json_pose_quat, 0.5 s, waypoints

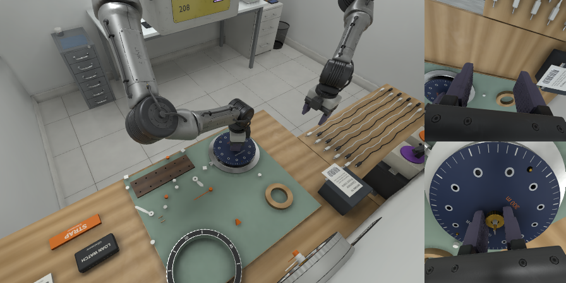R 325 -7 62, 1 0 -100, -82 57 0, 25. L 450 248 191, 0 1 -100, 100 9 0, 60. Base. Camera 736 -409 756, -52 37 -77, 56 83 2
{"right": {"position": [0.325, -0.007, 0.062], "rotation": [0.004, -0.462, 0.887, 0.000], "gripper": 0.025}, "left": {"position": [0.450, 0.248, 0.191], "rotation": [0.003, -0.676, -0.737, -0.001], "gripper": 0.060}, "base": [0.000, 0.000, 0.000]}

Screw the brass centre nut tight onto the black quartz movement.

{"right": {"position": [0.325, -0.006, 0.061], "rotation": [0.001, -0.095, 0.995, 0.000], "gripper": 0.000}}
